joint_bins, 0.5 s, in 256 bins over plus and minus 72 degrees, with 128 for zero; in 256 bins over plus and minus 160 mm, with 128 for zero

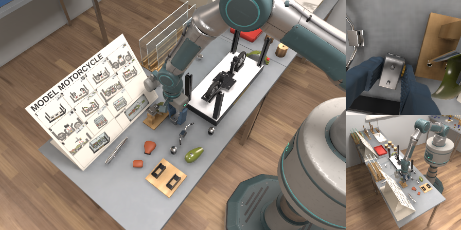R joints -13 62 93 -1 25 109, 589 122 775, -1 -1 -100, 100 -10 0, 34. Torso joints 267. Base. Camera 192 595 1706, 36 -42 -83, -78 -62 -2

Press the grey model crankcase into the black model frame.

128 111 135 128 138 128 68 128 128 128 128
